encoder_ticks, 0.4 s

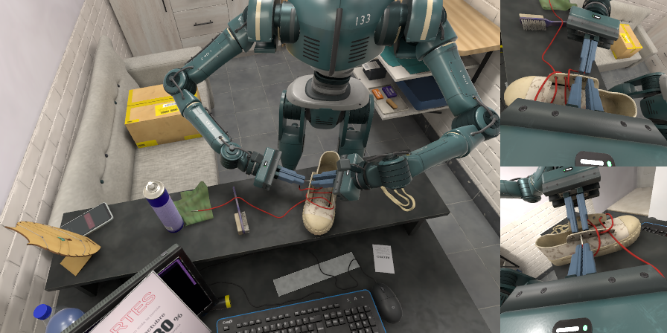R joints 51 53 -76 101 -32 34 -84, 437 -58 59, 11 96 -24, 98 -15 -15, 1. L joints 57 30 -63 90 -73 68 -49, 447 -10 79, -21 -78 -59, -98 14 16, 9. Torso joints 486. Base. Camera 951 -30 785, -59 -19 -79, -20 98 -9
2623,2650,1181,3202,1678,2433,1097,1,2700,2394,1335,3071,1216,2819,1490,9,486,0,0,2048

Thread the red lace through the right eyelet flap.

2641,2633,1170,3203,1666,2418,1121,0,2700,2395,1335,3071,1216,2819,1489,10,486,0,0,2048
